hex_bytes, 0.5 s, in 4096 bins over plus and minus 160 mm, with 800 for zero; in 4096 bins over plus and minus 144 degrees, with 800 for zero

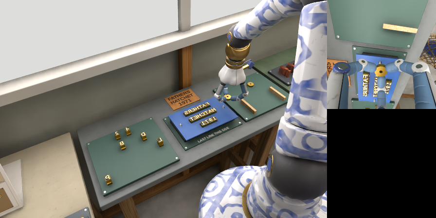R 201 602 660, -4 100 -3, 8 -2 -100, 21, tips 0 -20 132, 16 9 132, -15 8 132. Base. Camera 665, -4 69 72, 100 6 0

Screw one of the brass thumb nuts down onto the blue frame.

7887FC7FE7FF7FE781F44800800800800800800800800800800800800
